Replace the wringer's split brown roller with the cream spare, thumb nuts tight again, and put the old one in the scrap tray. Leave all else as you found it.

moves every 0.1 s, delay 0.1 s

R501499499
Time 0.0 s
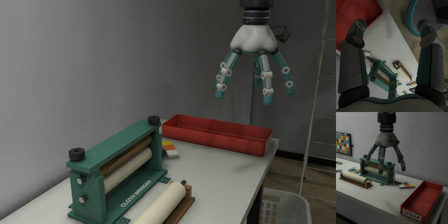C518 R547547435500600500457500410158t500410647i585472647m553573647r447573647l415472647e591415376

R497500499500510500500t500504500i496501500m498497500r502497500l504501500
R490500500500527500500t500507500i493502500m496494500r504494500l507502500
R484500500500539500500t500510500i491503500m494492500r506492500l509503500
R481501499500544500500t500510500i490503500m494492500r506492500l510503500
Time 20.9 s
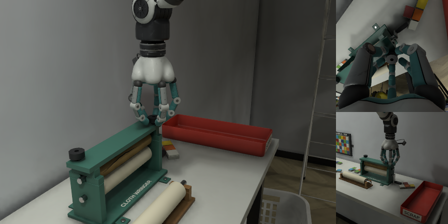C518 R489564435500600500589500454035t500474646i524492646m515520646r485521647l475492646e557443385

hold
R501499500t500502501i498501501m499498501r502497500l502501501
Rt500504501i496501501m498497501r503496500l504501501
R501499500500499500500t500505500r503495500l504502500
Rt500506500i494502500m497496500r503496500l506502500
R501499500500493500500t500504498i494502497m496495497r503495497l506502497
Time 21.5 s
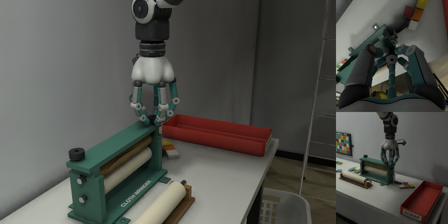C518 R489564435500600500589500455029t500477647i522493647m513518647r487518647l478493647e557443385

R501499500500481500500t500508496i488504494m492490494r507490494l512504494
R501499500500468500500t500509494i487504492m491488492r509488492l513505492
R501498500500457500500t500509495
R501498500500452500500t500509495i487503493m491487492r510488492l514506492
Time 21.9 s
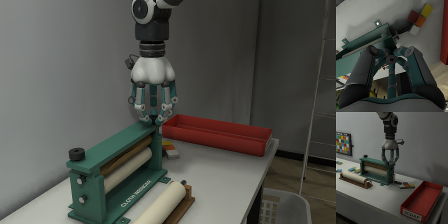C518 R489564435500600500598500481024t500480646i518494646m512517646r488516646l481493646e557443385

R501498500500450500500t500511494i485504491m490486490r511486490l516507490
R501498500500449501500t500513493i482505489m488483488r513484488l518509488
R501498500500449501500
R501497500500450500500l518509489
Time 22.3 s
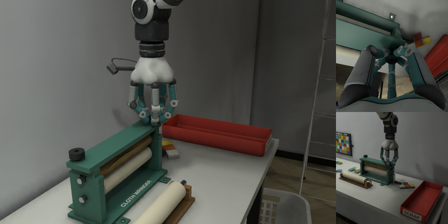C518 R489565435500600500584500554023t500481646i518495646m512516646r488515646l481493646e557443385

R501497500500450500500i482504489m488484489
R501497500500449500500
R501497500500449500500
R501497500500449500500
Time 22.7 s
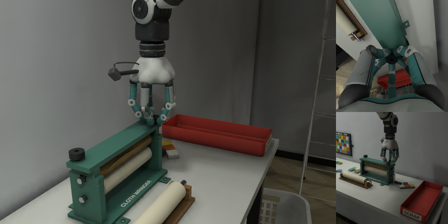C518 R489564435500600500523500597023t500481646i518494646m512516646r489515646l481493646e557443385

R501497500500449500500
R501497501500450500500
R501497501500450500500
R501497500500449500500i482504490l517510489
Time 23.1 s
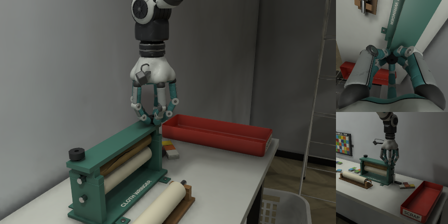C518 R489564435500600500449500586023t500481646i518494646m512516646r489515646l481493646e557443385

R501497500500449500500
R501497501500450500500
R501497501500450500500
R501497500500449500500
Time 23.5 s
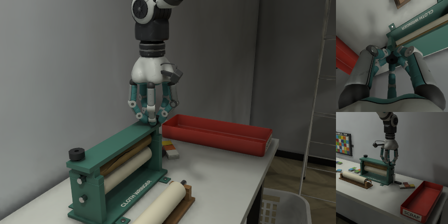C518 R489564435500600500404500526023t500481646i518494646m512515646r489516646l481493646e557443385

R501497500500449501500m487485489
R501497500500449501500
R501497501500449500500
R501497500501450500500
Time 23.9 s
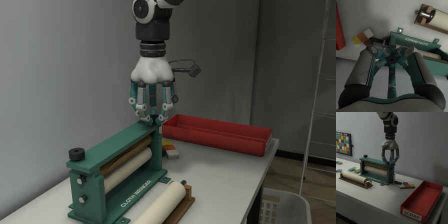C518 R489564435499600500413499451023t500481646i518494646m512516646r489516646l481493646e557443385

R501497500501450500500
R501497500500449500500
R501497500500449500500
R501497500500449500500i482503490m486485488l517510489
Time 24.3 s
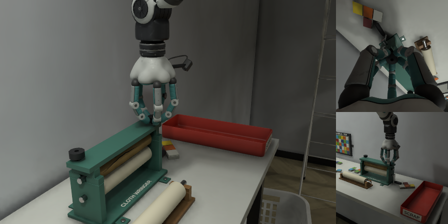C518 R489564435500600500471500404023t500481646i518494646m512516646r489516646l481494646e557443385

R501497500500449500500
R501497500500450501500
R501497500500452501500
R501497500500468500500
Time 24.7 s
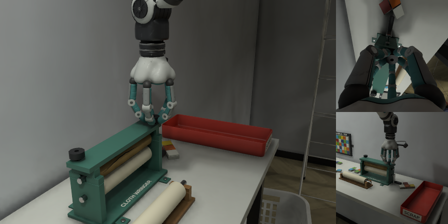C518 R489564435500600500546500411023t500481646i518494646m512516646r489516646l481494646e557443385

R501497500500487500500
Rt500509495i487502493m489489492r510488492l513509492
Rt500508496i488501494m489490493r509489493l512508493
Rr509489492
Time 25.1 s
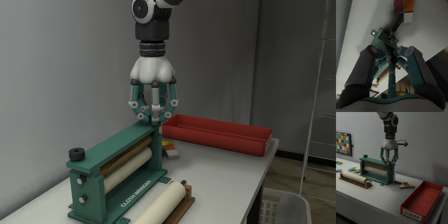C518 R489564435500600500570500428024t500481646i518494646m512516646r489516646l481494646e557443385

hold
R501497500
R501496500
hold
Rt500509495i487502493m489488491r510487491l513509491
Rt500511494i485503492m488486490r511486490l515509490
Rt500512494i484503491m487485489r512484489l517510489
Rt500507497i490502495m492491494r507490494l511506494
Rt500501499i498500499m498498499r501498499l502501499
R501496500501501500500t500499500i501500500m500501500r500501500l499500500
Rm500501500r500501500
R501498499500506500500t500499500i501500500l499500500
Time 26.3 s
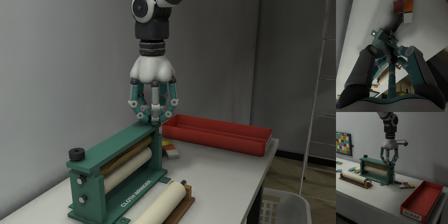C518 R489564435500600501569500428027t500479646i520494646m513518647r488518647l479493646e557443385

R501500499499518500500m500500499r500500499
R501500500499531500500t500496499i503499499m501502499r498502499l497499499
R502500500500541500500m502502499r497502499
R502499499500548500500t500498500l498499500
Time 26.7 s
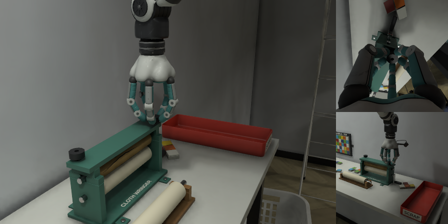C518 R489563435500600500540500409031t500477646i521493646m514519646r487519646l478493646e557443385

R501499499500550500500i502499500
R501499500500550500500t500499501i502499501r499501501l499500501
R501500500500551500500
R501499500500551500500
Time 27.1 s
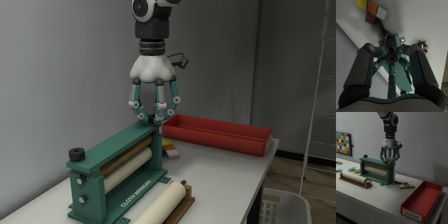C518 R489563435500600500466500406035t500475646i524492646m515520646r485521646l476492646e557443385

R501499500500550500500l499500500
R501499500500550500500
R501499500500551500500
R501499500500551500500
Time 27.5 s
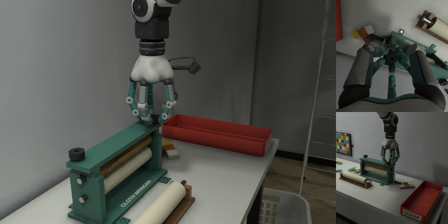C518 R489564435500600500410500456035t500475646i524492646m515520646r485521647l475492646e557443385

R501499499500550500500
R502499499500550500500
R502499500500551501500
R501499501500551501500
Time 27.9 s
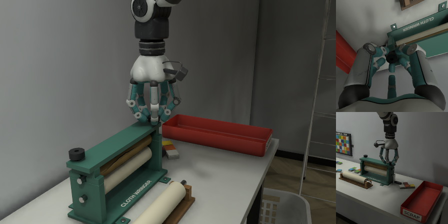C518 R489563435500600500405500531035t500475646i524492646m515520646r485521647l475492646e557443385

R501499500500550500500
R501499500500550500500
R501499500500551500500
R501499500500551500500
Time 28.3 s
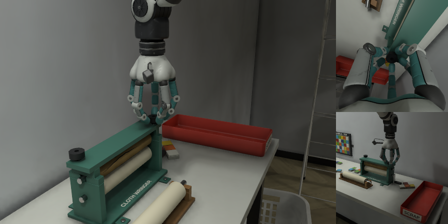C518 R489563435500600500453500588035t500475646i524492646m515520646r485521647l475492646e557443385

R501499500500550501500
R501499500500550501500
R502499500500551500500
R501499499500551500500
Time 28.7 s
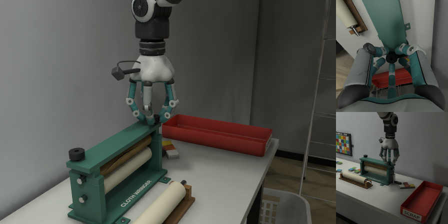C518 R489563435500600500528500596035t500475646i524492646m515520646r485521647l475492646e557443385

R501499499500550500500
R501499500500550501500
R501499500500551501500
R501499500500551500500
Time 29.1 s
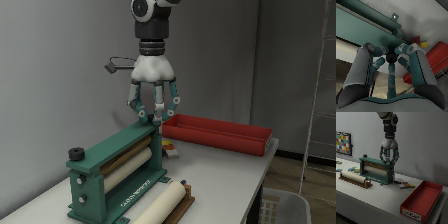C518 R489564435500600500587500549035t500475646i524492646m515520646r485521647l475492646e557443385

R501499500500550500500
R501499500500550500500
R501499500500549500500
R501499500500534500500
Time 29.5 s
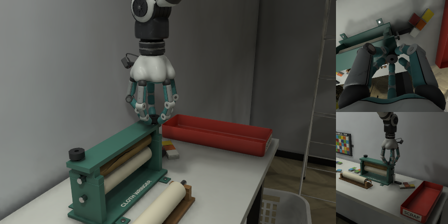C518 R489563435500600500597500475035t500475646i524492646m515520646r485521647l475492646e557443385

R501499500500514500500
hold
hold
hold
hold
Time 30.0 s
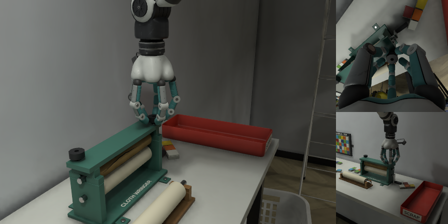C518 R489564435500600500589500455035t500475646i524492646m515520646r485521647l475492646e557443385

R502500499
hold
R501500500
hold
hold
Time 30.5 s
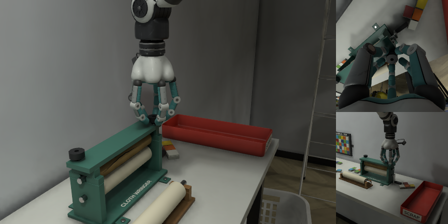C518 R489564435500600500589500455035t500475646i524492646m515520646r485521647l475492646e557443385

Rr501499500
Rt500503500i497501500m498498500r503497500l504501500
R501499500500499501500t500504500i496501500m498497500r503496500l505501500
R501499500500497501500t500504500r503496500
R501499500500486500500t500504500i496501500m498497500r503496500l505501500
R501499500500473500500i497501500m498497500r500499499
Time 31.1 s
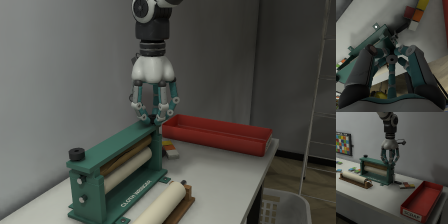C518 R489564435500600500591500459028t500479646i521493646m513518646r487518647l479493647e557443385

R501499500500461500500t500502499i496502498m498497499r504495497l505502498
R502499500500453500500t500506496i490503494m494492495r509490493l510504494
R502499500500450500500t500510494i485505491m491488491r512485490l515506490
R501498500500450500500t500512493i484505490m490487490r513485489l516506489
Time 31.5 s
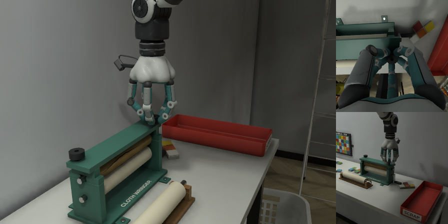C518 R489564435500600500598500520025t500480646i519494646m512516646r487516647l482494646e557443385

R501498500500450500500t500513493i483506490m489486490r514483488l518507489
R501498500500449500500m490486490l518506489
R501498500500449501500r514484488
R501497500500450501500
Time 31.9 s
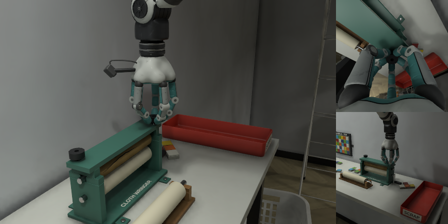C518 R489564435500600500556500583024t500481645i518493645m512516645r487516646l482494645e557443385

R501497501500450500500
R501498501500449500500
R501497500500449500500
R501497500500449500500
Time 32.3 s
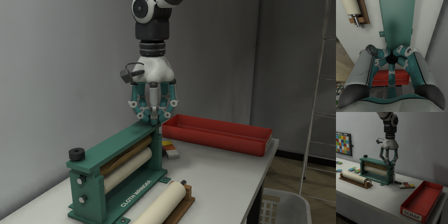C518 R489564435500600500483500599024t500481645i518493645m512515645r488516646l482494645e557443385

R501497500500449500500
R501497500500450501500
R501497500500450501500
R501497500500449500500
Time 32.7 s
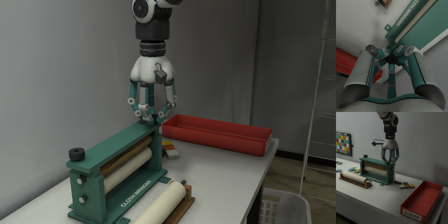C518 R489564435500600500419500559024t500481645i518493645m512515645r488516646l482494645e557443385

R501497500501449500500i483508490
R501497500501450500500
R501497500500450500500
R501497500500449500500
